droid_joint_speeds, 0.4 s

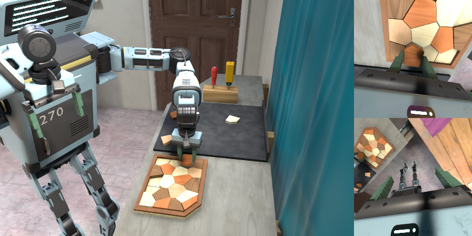R joints 130 35 -77 97 -63 113 -109, 399 -167 447, 0 0 -100, 0 -100 0, 110. L joints 98 50 -102 100 83 -74 -14, 468 272 61, 1 0 -100, -92 -40 0, 46. Torso joints 493. Base. Camera 1050 -467 877, -54 63 -55, 77 63 -3

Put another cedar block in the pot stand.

[0.00, 0.00, 0.00, 0.00, 0.00, 0.00, 0.00, 0.00, -0.03, -0.01, -0.01, -0.02, -0.02, 0.02, 0.01, 0.63, 0.000, 0.000, 0.000, 0.000]
